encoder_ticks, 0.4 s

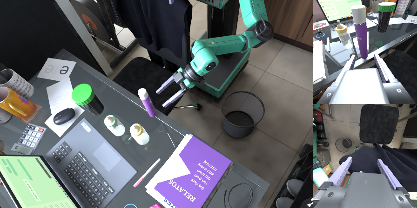R joints 152 2 -132 54 -22 106 -143, 391 13 1077, 0 0 -100, 0 -100 0, 80. L joints 57 47 -43 91 65 -51 3, 685 203 882, 75 -43 -50, -48 -88 2, 58. Torso joints 567. Camera 955 602 1697, -25 -43 -87, -62 76 -20
3780,2071,544,2666,1792,3257,423,80,2698,2578,1563,3085,2790,1468,2081,58,567

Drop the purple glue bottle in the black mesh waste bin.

3780,2072,544,2666,1792,3257,423,80,2702,2559,1551,3070,2749,1471,2101,58,567
